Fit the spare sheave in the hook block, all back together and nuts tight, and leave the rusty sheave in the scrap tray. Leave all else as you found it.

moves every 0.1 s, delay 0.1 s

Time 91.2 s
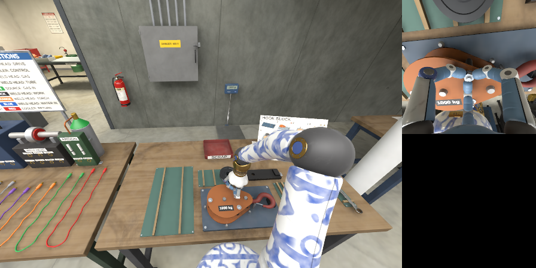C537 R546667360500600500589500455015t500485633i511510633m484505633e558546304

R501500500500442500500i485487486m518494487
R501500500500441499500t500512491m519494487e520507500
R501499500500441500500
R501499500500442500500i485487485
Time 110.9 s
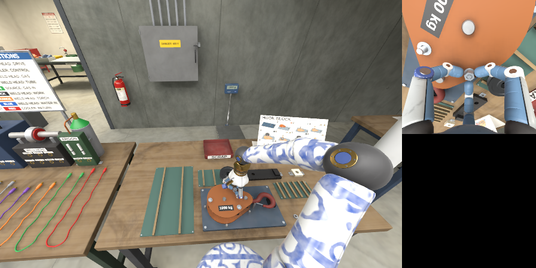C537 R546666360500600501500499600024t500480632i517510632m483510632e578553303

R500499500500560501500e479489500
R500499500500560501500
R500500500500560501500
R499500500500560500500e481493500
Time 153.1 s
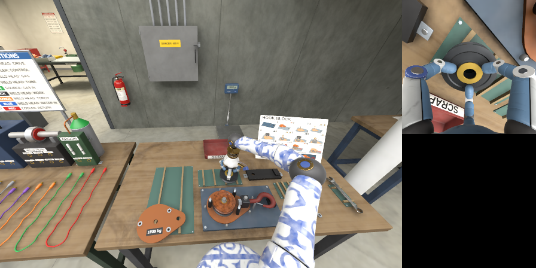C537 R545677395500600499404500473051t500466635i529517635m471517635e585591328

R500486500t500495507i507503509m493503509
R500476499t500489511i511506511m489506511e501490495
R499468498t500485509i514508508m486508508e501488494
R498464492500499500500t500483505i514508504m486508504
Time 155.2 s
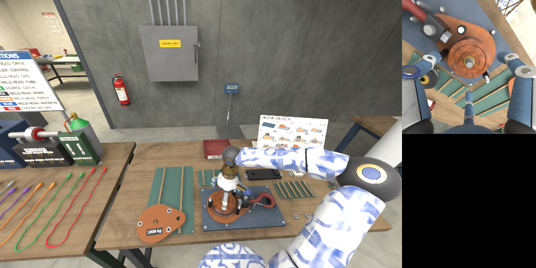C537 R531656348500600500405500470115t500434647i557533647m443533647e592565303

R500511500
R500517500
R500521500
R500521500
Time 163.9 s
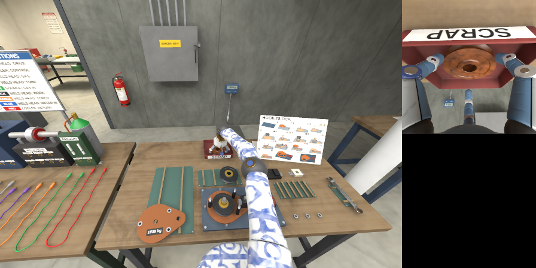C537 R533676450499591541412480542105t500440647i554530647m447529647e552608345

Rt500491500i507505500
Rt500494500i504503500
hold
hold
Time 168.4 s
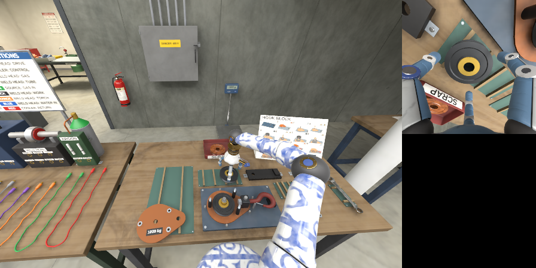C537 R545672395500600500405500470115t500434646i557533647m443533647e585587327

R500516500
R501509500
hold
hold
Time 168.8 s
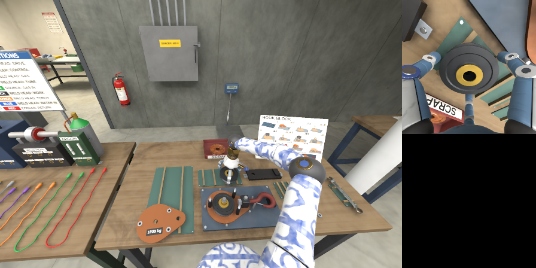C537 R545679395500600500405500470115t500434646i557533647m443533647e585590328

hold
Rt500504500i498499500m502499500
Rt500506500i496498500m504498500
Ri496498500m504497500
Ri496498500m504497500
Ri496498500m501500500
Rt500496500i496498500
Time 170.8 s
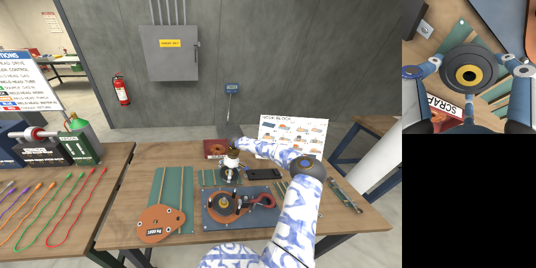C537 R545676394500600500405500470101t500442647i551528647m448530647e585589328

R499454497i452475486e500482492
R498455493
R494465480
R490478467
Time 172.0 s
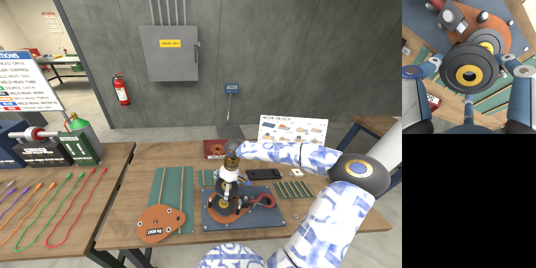C537 R533657357500600501405500470101t500442647i551529647m448529647e590566307

R492500476
R496502487
hold
R499498499
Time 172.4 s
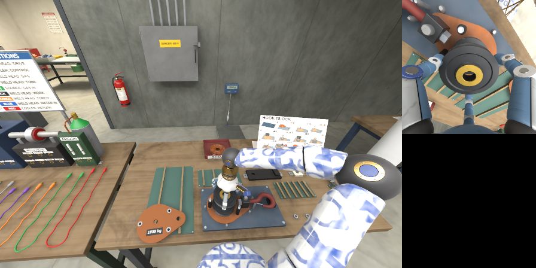C537 R531658348500600500405500470101t500442647i551529647m448529647e590562303

hold
hold
R501501500
R501506499
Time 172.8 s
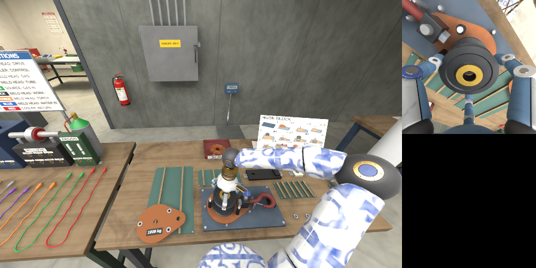C537 R530658348500600500405500470101t500442647i551529647m448529647e590562303

R500509499m549475486
R500510500
R500510500
R500509500e501507506
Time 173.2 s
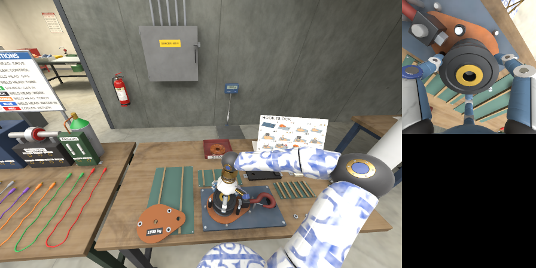C537 R531664348500600500405500470101t500442647i551529647m448530647e589564305

R500509499
R500508500
R500507500
R500504500
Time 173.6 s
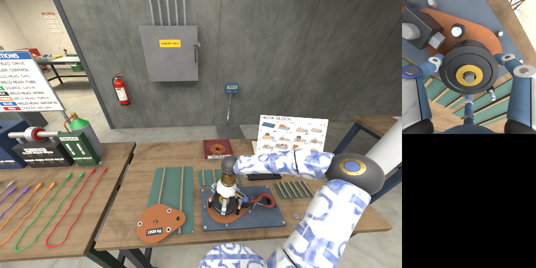C537 R530669348500600500405500470101t500442647i551529647m448530647e590567308

R500501499
hold
hold
R500501500t500518499i473487497m527487498
R500500500t500499500i500500501m500500501
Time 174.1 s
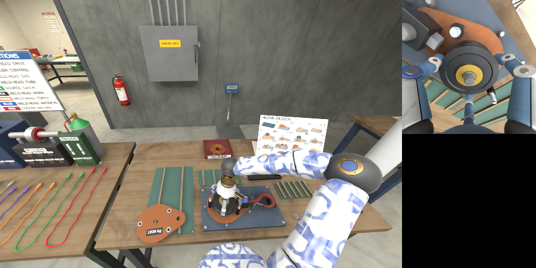C537 R530671348500600500405500470101t500442647i551529647m448530646e590567309

Ri501500500m499500500
Rt500499500i501501500m499501500
Rt500499500i501501500m499501500
Rt500498500i501501500m499501500
Rt500494500i504503500m496503500
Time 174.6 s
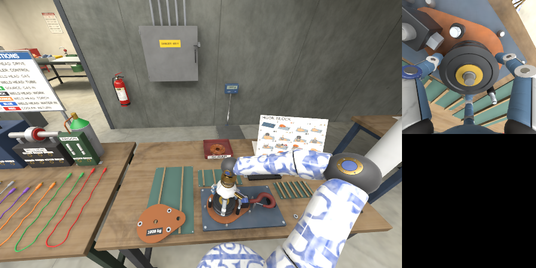C537 R530671348500600500405500470108t500439647i554530647m445531647e590567309

Rt500495500
Rt500498500i502501500m498501500
R500498500t500498500i501501500m499500500
R500493500500501500500t500493500i506504500m495503500
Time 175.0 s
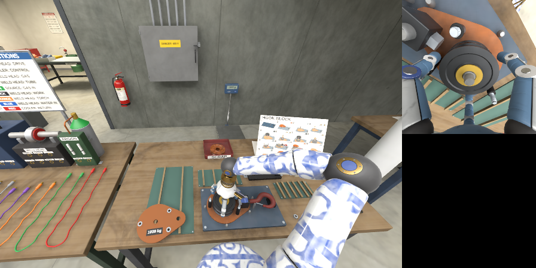C537 R530671348500600500405500470116t500434647i557532647m442533647e589567309

R500487500500503500500t500488500i511507500m490506500
R500482499500504500500t500487500i513508500m488507500
R500479499500505500500
R500478500500505500500t500496500
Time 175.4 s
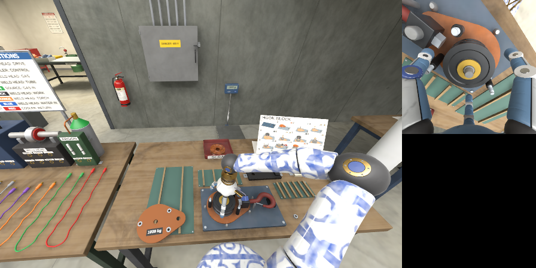C537 R530665348500600500403500474142t500421647i570540647m431540647e589564307

R497478499499506500500
R484481496499510500500e490491499
R469486493500514500500
R456492490500516500500
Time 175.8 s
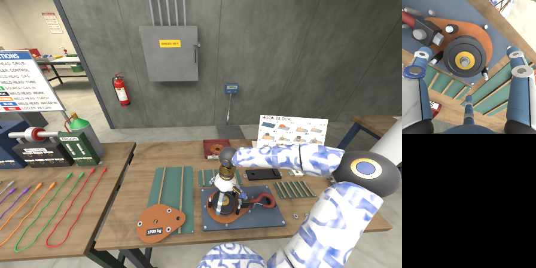C537 R526656347500600500401500487142t500418647i572541647m429541647e587560303

R449497488500517501500
R446500487500518501500e460491519
R446500487499519501500
R446500488499519501500
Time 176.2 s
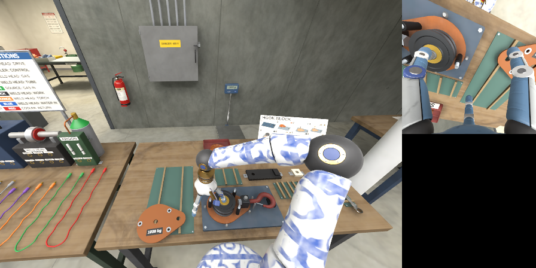C537 R504655342501600500401501513142t500418647i572541647m429541647e571554309

R446500488500518501500
R446499487500518501500e457499513
R447499487500518501500e458503512
R447499487500519501500e457504510
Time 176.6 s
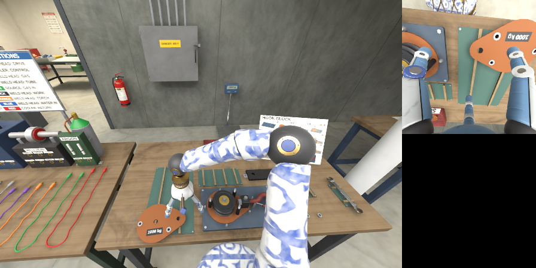C537 R481655337501600500408501540142t500418647i572541647m429541647e551552316

R447500487500519501500e456506507
R448503487500519501500e456508506
R452507489500518501500e459510505
R464517492500517501500e466512506
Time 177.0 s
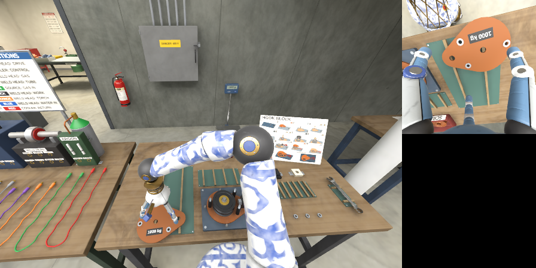C537 R459656332501600500423501564142t500418647i572541647m429541647e532555319

R477526495500516501500e474513506
R490524498501511501500e484510505
R497517500501506501500
R500509500500503501500
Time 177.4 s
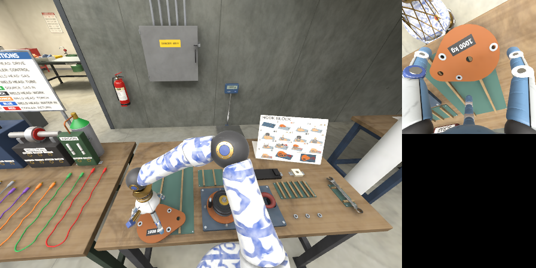C537 R450665329501600500438501578142t500418647i572541647m429541647e520560322

hold
R501500500
hold
Rt500499500
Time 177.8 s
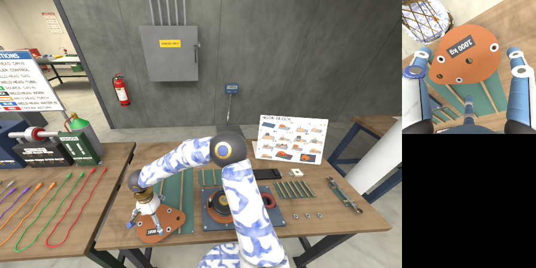C537 R450666330500600500439500579142t500418647i572541647m429541647e519561323

Rt500495498i504502498m496502498
Rt500486491i512507492m488507492
Rt500478485i519511486m480511486
Rt500478483i520511484m480512484
Ri514508488m486508488
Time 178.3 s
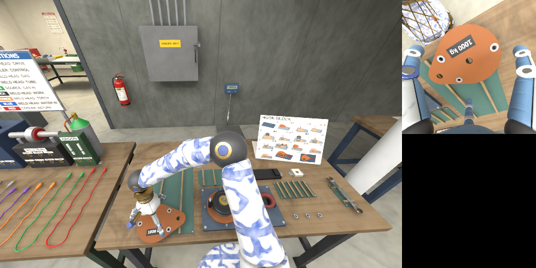C537 R450666330500600500439500579142t500405639i582547640m419547640e519561322

hold
Rt500499498
hold
R500501500t500503502i497499502m503498502
R500506500t500508507i492495506m508495506
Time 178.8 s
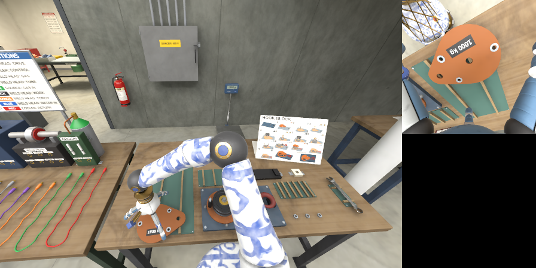C537 R450666330500600500439500579142t500391627i595555629m406554629e519561322

R500512500501500501500t500512510i489494508m511494508
R500519500502500501500t500512510i490494508m511494508
R500524500502500501500t500506504i492495506m503498502
R500524500t500505503i497498502m504498503
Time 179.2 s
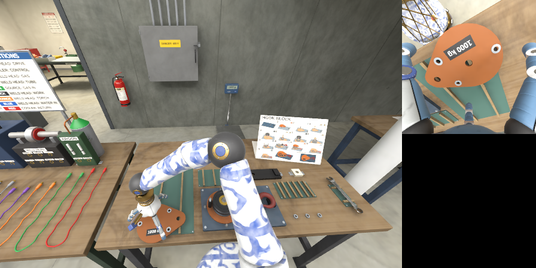C537 R450671330499600501439499579142t500402637i585549636m416549637e517562323

R500520500t500502500i496498502
R501516500t500507504i489494506m511494506
R501514500t500498499i499500500m501500500
R500514500t500505503i491495505m510494505
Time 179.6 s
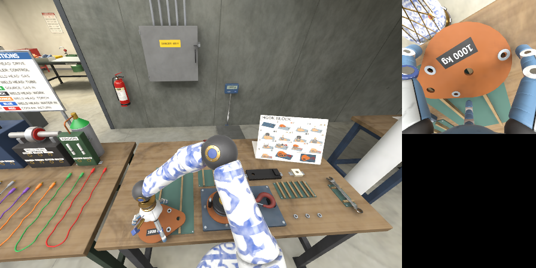C537 R450681330499600502439498579142t500408640i579546641m421546641e514566325

R500514500t500506503i489493505m510494505
R500512500t500508503i487492506m512492506
R501512499t500509504i486492507m514492507e498508505
R501513499
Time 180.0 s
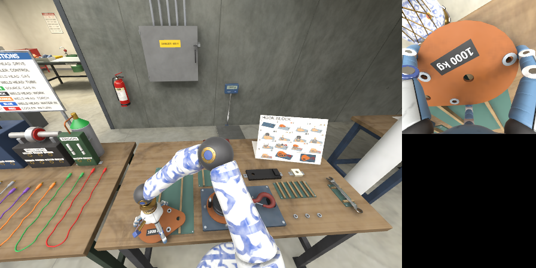C537 R449685330499600502439497579142t500408640i578545641m421546640e511568326

Rt500511505i484491507m517491508
Rt500512505i483490507m519490508
Rt500513506i482489508m520489509
Rt500510505i486491506m515492507
Rt500528512i481489509m525486512
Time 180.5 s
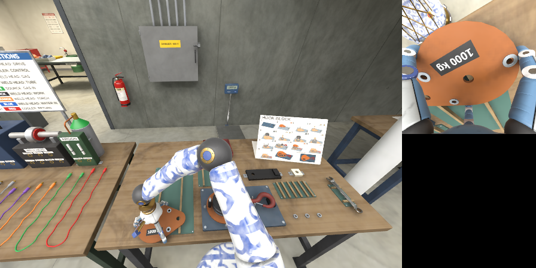C537 R449685330500600502438498579142t500408639i577545641m420545640e511570327

Rt500560517i464481514m536480515
Rt500591510i449473516m556467516
R500513502501501503500t500617492i434464513m567459514
Rt500619488i437463514m564459515
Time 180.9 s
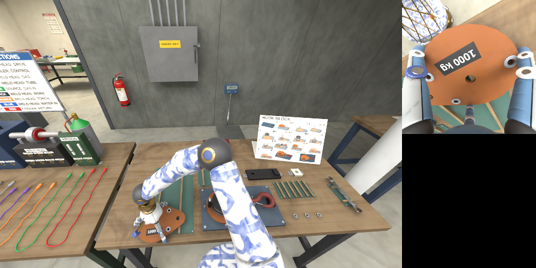C537 R449684330501600501438500579142t500411644i579551642m418550641e511570328

Rt500619490i436463514m562461516
Rt500617494i447470515m554467516
Rt500613497i416450503m590446502
Rt500597505i384429448m621429447
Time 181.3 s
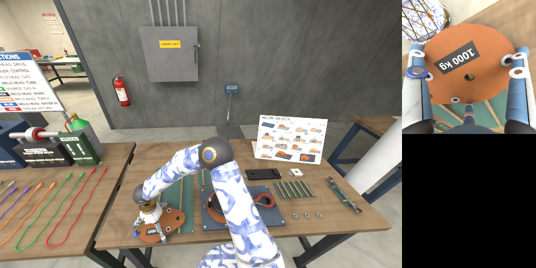C537 R449684330499600503438497578142t500407642i579550642m418548641e511568327

Rt500589506i397437394m605439392
Rt500593497i418451379m582454379
Rt500591496i421453379m582454379
Rt500590495i422455380
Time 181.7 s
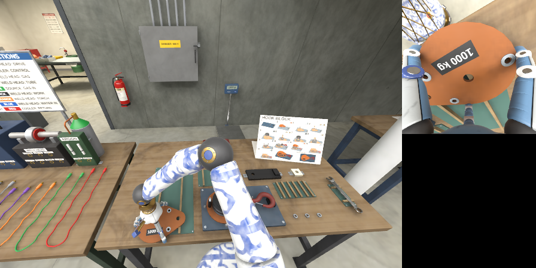C537 R449684330499600503439497579142t500409641i576544643m421545642e511569327

Rt500599489i434464378m568463378
Rt500605484i440468378m563466379
Rt500609481
Rt500609478i440469379
Rt500608478i439470379
Rt500609478
Rt500608475
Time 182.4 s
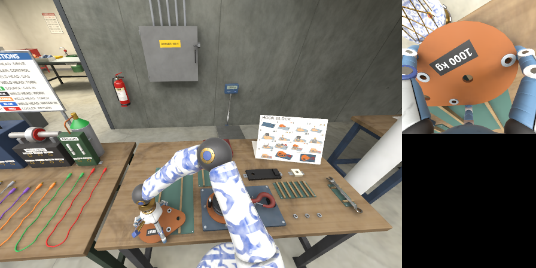C537 R449685330501600503439498579142t500409640i575541641m423543640e511569327

Rt500610472
Rt500608476m561466380
Ri438472380
Rt500610475m561467380
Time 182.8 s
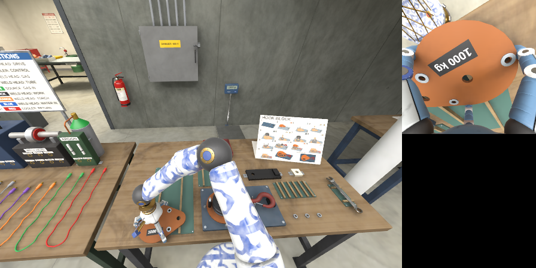C537 R449685330500600503439497579142t500409638i576540641m424543640e511569326

Rt500608479
Rt500610475
R502509498t500608478
R502506498t500608477
R501503499
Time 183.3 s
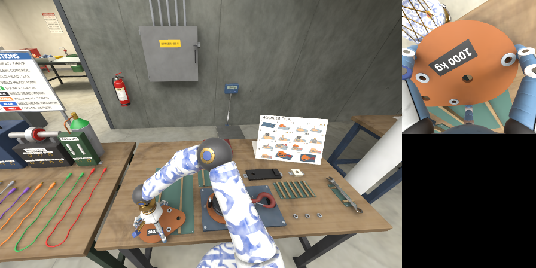C537 R450685330500600504439497579142t500410638i576539640m424543640e511569326

R501500499
R501497499
R500495498t500606479
R500492498
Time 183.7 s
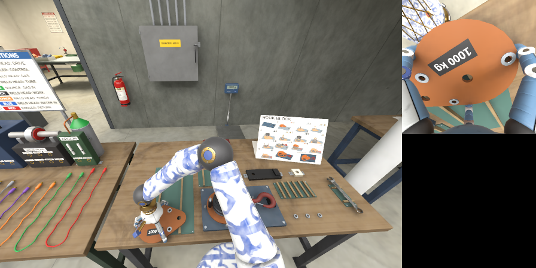C537 R450685330499600504439497579142t500409637i577538640m425543640e512568325

R500490499t500609478
R500489500t500608479
R501489500t500607480
R500488500m559469379
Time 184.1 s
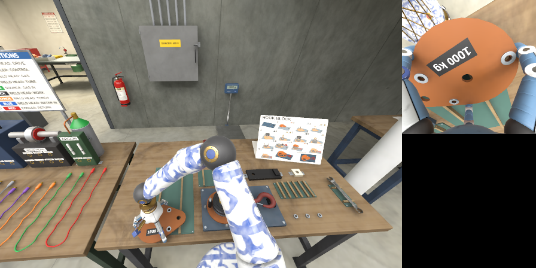C537 R450682330498600502439497579142t500409636i578537640m426542640e513567325

R500487500t500608479
R500481500
R501476499t500610479i436476380
R501472499t500610481i437475380
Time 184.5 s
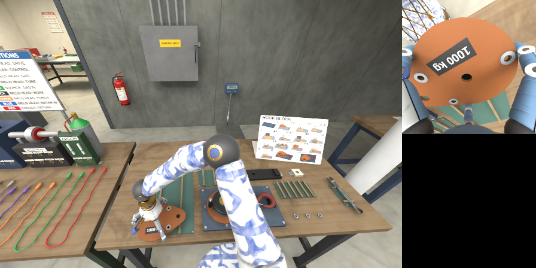C537 R450676330498600502439497579142t500408636i577536640m426541640e516564324

R501470499t500609479e511489494
R504468501t500610481
R509468502
R519473504
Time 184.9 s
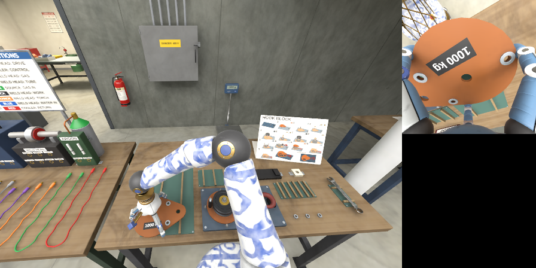C537 R451665330498600502439497579142t500407636i576537640m425540640e520559321

R529480507t500610479
R539488509500501499500t500610482
R544494510t500610479
R546497511499502499500i438473380m560470380e532490491
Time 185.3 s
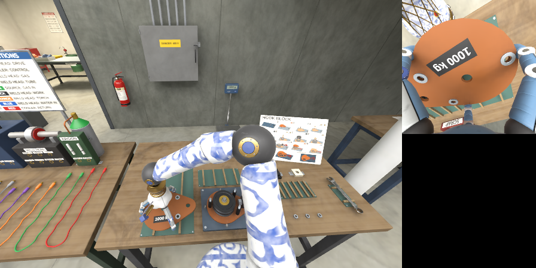C537 R464658333497600503440496580142t500408636i576538640m425541640e531552316

R545497511t500609479e531492491
R546497511500501498500t500610478e530492488
R545497511500501498500t500609479
R545497511500502499500t500612476
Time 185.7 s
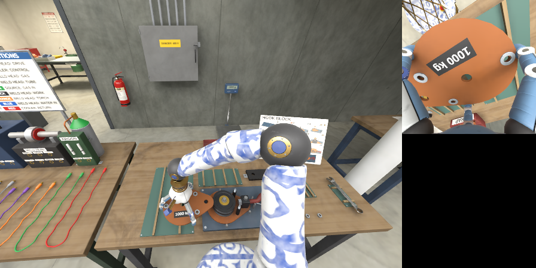C537 R484658338497600502441497581142t500407636i576537640m425540640e545548311

R545497511t500610479
R545497510500501498500t500607480m559469380
R545496511500501498500t500609480
R546496511500502498500t500607480i438472380e524499486
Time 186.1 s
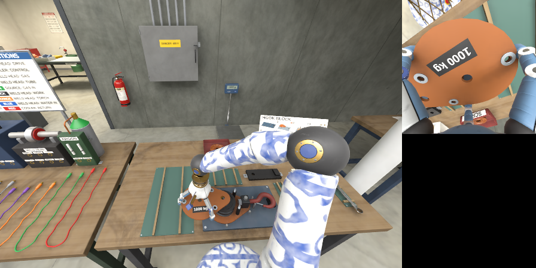C537 R503658342497600502442496582142t500408636i576538640m425542640e556546305

R545497510t500611476
R543497510t500610477
R539497510500501499500t500609479
R531501508500502499500t500607482
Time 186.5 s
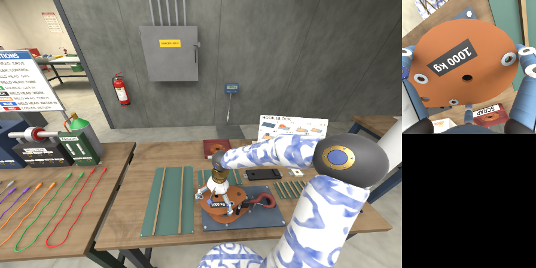C537 R522659347497600502444497583142t500409636i576539640m425542640e567546299

R522505506t500607482
R512506503
R504505500
R500501499t500611477
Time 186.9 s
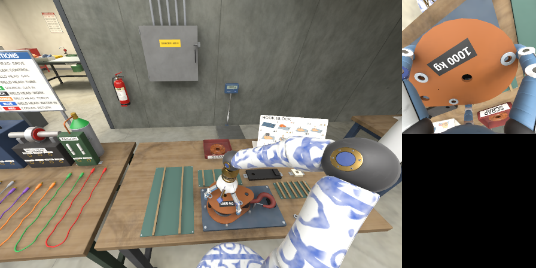C537 R530662349497600502445497583142t500408637i576538640m425542640e571547298

Rt500608479
R500496500t500607480
Rt500607480
Rt500608479
